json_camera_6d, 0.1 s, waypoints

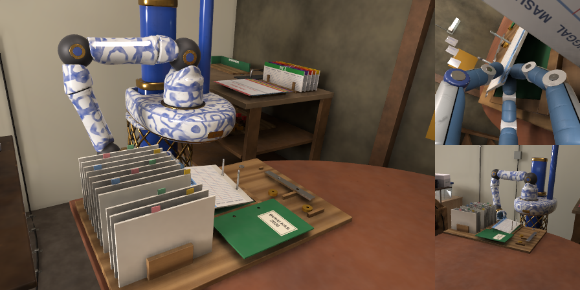R -116 80 989, 94 20 -26, -10 92 37, 8, tips 0 -14 146, 10 7 145, -7 7 145. Base. Camera 524, 6 -92 -39
{"arm": {"position": [-0.116, 0.080, 0.989], "rotation": [-0.319, 0.324, -0.891, -0.097, 0.924, 0.371], "gripper": 0.008, "thumb": [0.000, -0.014, 0.146], "index": [0.010, 0.007, 0.145], "middle": [-0.007, 0.007, 0.145]}, "base": [0.000, 0.000, 0.000]}

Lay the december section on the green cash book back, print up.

{"arm": {"position": [-0.116, 0.080, 0.989], "rotation": [-0.319, 0.328, -0.889, -0.096, 0.922, 0.375], "gripper": 0.020, "thumb": [0.000, -0.019, 0.147], "index": [0.016, 0.010, 0.147], "middle": [-0.015, 0.009, 0.146]}, "base": [0.000, 0.000, 0.000]}
